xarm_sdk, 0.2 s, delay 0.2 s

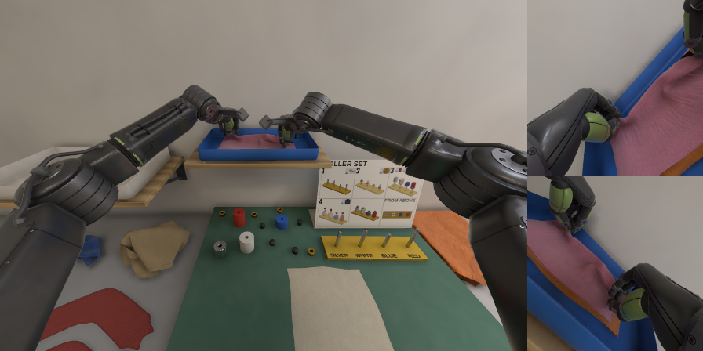R 693 -69 383, 40 0 -92, 89 21 39, 2, tips 16 41 123, 21 59 125, 4 58 125, -12 54 122, -28 56 109. L 749 113 392, 41 0 -91, -88 27 -40, 0, tips 16 -53 119, 22 -59 126, 4 -56 125, -12 -50 122, -28 -52 109. Base. Head 0 32. Camera 113 0 613, 85 0 -52, 0 -100 0
right.set_servo_cartesian([693.4, -68.7, 382.8, 156.8, 4.9, 101.4])
right.set_gripper_position(19)
right.move_thumb(15.6, 41.3, 122.5)
right.move_index(21.0, 59.0, 124.5)
right.move_middle(4.2, 57.9, 125.0)
right.move_ring(-12.2, 54.3, 122.0)
right.move_little(-27.8, 56.4, 109.4)
left.set_servo_cartesian([749.0, 113.5, 391.9, -156.4, 6.4, -104.2])
left.set_gripper_position(0)
left.move_thumb(15.5, -52.8, 118.9)
left.move_index(21.9, -58.7, 126.1)
left.move_middle(4.5, -56.1, 125.5)
left.move_ring(-12.3, -49.8, 121.8)
left.move_little(-27.8, -51.8, 109.3)
base.move(0.0, 0.0, 0.0)
head.move(0.1, 31.5)

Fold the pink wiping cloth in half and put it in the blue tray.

right.set_servo_cartesian([695.1, -68.5, 381.5, 163.1, 3.6, 101.8])
right.set_gripper_position(138)
right.move_thumb(15.0, 30.9, 124.5)
right.move_index(21.0, 62.7, 125.6)
right.move_middle(4.2, 62.7, 125.1)
right.move_ring(-12.1, 63.1, 121.9)
right.move_little(-27.8, 64.2, 109.4)
left.set_servo_cartesian([749.2, 113.4, 391.7, -156.3, 6.4, -104.2])
left.move_thumb(21.0, -79.0, 100.7)
left.move_index(19.4, -33.1, 114.1)
left.move_middle(5.1, -42.7, 118.7)
left.move_ring(-12.3, -50.4, 121.7)
left.move_little(-27.7, -52.5, 109.3)
head.move(0.3, 31.6)
